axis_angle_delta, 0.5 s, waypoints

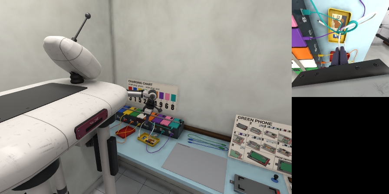R 680 -128 171, -2 18 -98, -100 -7 1, 2. Base. Camera -324 -475 752, 89 31 -34, 34 -94 2

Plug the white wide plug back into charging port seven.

position: 0.1 0.1 0.1; rotation: 0.00 0.00 1.00 1.0; gripper: 0.0
base: 0.0 0.0 0.0
